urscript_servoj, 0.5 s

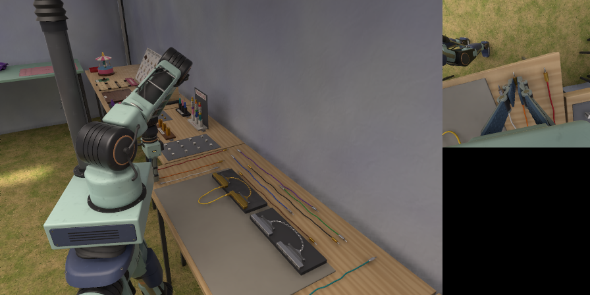R joints -60 68 39 96 -63 41 -71, 45 504 20, 0 0 -100, -39 92 0, 8. Torso joints 446. Base. Camera 254 -689 791, 7 88 -47, 100 -8 -1
servoj([-1.0401, 1.1787, 0.6807, 1.6815, -1.0923, 0.7184, -1.2369])
rq_move(240)
set_torso([0.446])
set_base([0.000, 0.000, 0.0000])

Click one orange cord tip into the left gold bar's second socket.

servoj([-0.9855, 1.0914, 0.7136, 1.6854, -0.9873, 0.7742, -1.1647])
rq_move(254)
